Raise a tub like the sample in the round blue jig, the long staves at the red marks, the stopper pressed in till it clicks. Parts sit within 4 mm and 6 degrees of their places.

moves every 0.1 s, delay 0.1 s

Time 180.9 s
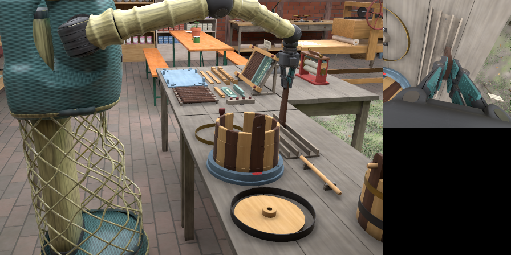C521 R617611679500600500598500519011e527517608

R500492500
R499488500
R499483500
R498479498500501500500
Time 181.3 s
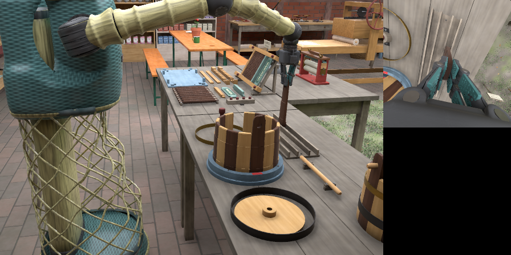C521 R617607680500600500598500519011e526515608

R489482489500508500500e496480481
R479488478500515500500
R471491469501519500500
R466493464500523500500
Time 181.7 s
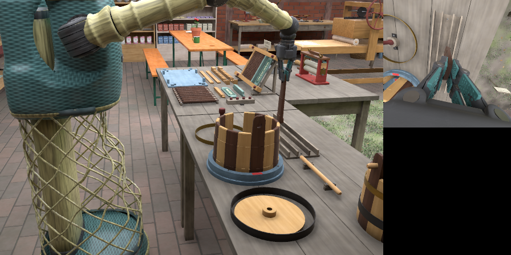C521 R611601673501600500600499504011e524506601

R461495460500527501500
R457496456500530501500e480459461
R455496453500531501500e477460462
R454497452500531501500e474460467
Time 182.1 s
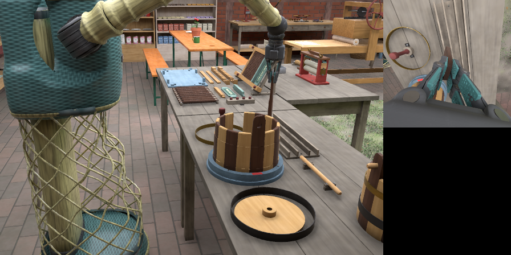C521 R593599656502600501593499463011e516487584

R454497452499532502500e471461472
R454497453499532502500e469462476
R455497454499531501500e468464479
R456497454499530501500
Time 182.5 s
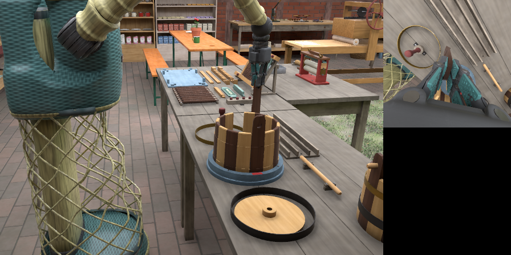C521 R573598635501600501566500425011e503470571

R460498458500528501500
R465499463499525501500
R471501470499521501500
R478503478499516501500e486487497
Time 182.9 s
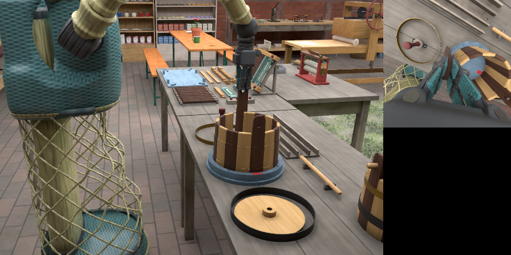C521 R556598618501600501531500405011e490457564

R487505486499510500500e494494499
R494507493e499499501
R498506497500501500500e501501502
Re501501502
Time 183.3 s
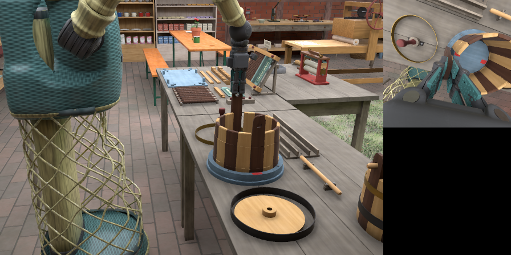C521 R551600613501600500519500402011e486453564

R500500501
hold
hold
hold
hold
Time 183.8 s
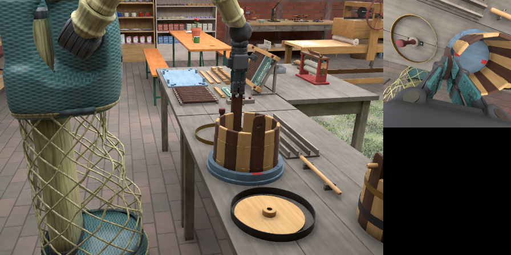C521 R551601613501600500519500402011e486453564

R500500494
R501502487
R502503485
R503502486
